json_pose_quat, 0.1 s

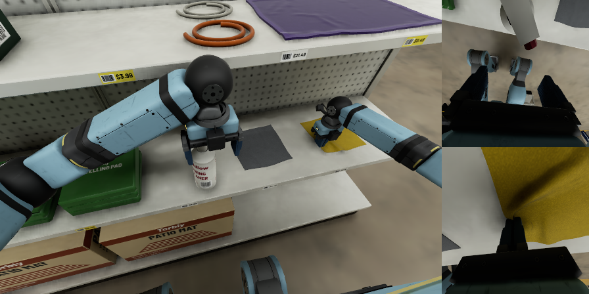R 578 -540 613, 0 0 -100, -1 -100 0, 2. L 426 -70 870, 0 0 -100, 0 -100 0, 94. Camera 142 -18 1218, 63 -16 -76, -24 -97 0
{"right": {"position": [0.578, -0.540, 0.613], "rotation": [0.002, 1.000, -0.004, 0.002], "gripper": 0.002}, "left": {"position": [0.426, -0.070, 0.870], "rotation": [0.000, 1.000, 0.000, 0.000], "gripper": 0.094}}

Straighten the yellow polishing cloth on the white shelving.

{"right": {"position": [0.576, -0.542, 0.607], "rotation": [0.002, 1.000, -0.004, 0.001], "gripper": 0.007}, "left": {"position": [0.427, -0.070, 0.870]}}
